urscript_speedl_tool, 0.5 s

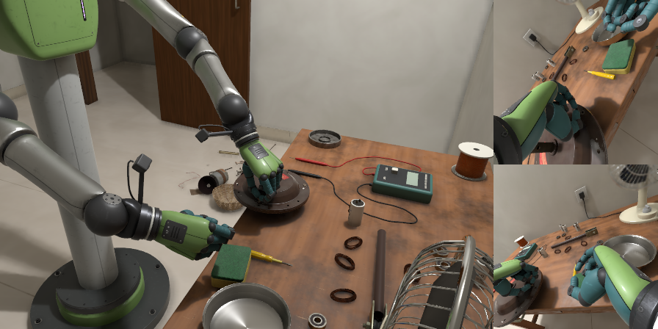R -42 497 618, 53 51 68, 80 -3 -60, 5, tips 18 33 107, 18 61 108, 6 44 74, -10 40 66, -22 39 59. L 42 538 766, 9 99 -5, -61 9 79, 0, tips 18 -37 106, 19 -55 108, 7 -44 68, -10 -42 60, -21 -41 54. Camera 1318, 1 50 87, 100 -1 0

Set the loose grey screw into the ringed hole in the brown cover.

speedl(in_tool([0.000, 0.000, 0.000, 0.00, 0.00, 0.00]), a=5) # right
rq_move(242) # right
set_thumb([0.000, 0.000, 0.000]) # right
set_index([0.000, 0.000, 0.000]) # right
set_middle([0.000, 0.000, 0.000]) # right
set_ring([0.000, 0.000, 0.000]) # right
set_little([0.000, 0.000, 0.000]) # right
speedl(in_tool([0.002, 0.002, 0.013, 0.00, 0.00, 0.00]), a=5) # left
rq_move(255) # left
set_thumb([0.000, 0.000, 0.000]) # left
set_index([0.000, 0.000, 0.000]) # left
set_middle([0.000, 0.000, 0.000]) # left
set_ring([0.000, 0.000, 0.000]) # left
set_little([0.000, 0.000, 0.000]) # left
